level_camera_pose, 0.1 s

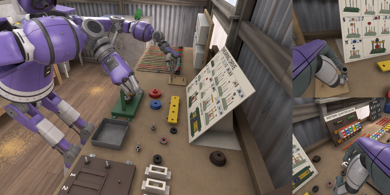R -21 290 463, 54 82 16, 28 0 -96, 25, tips 16 19 106, 16 74 108, 6 44 74, -10 40 66. L 155 437 905, -10 82 -57, -98 0 17, 3, tips 15 -33 124, 16 -59 125, 7 -44 67, -10 -41 58. Base. Camera 529, 0 58 82, 100 0 0
R495573366554582516528500404025t500500500i500500500m500500500r500500500 L539609476490582443402500517003t500500500i500500500m500500500r500500500 B500500500

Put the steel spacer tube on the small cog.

R495572366554582516528500404025i500499500 L538600476488582444402500521000t501490497i502510497m500500497r500499498
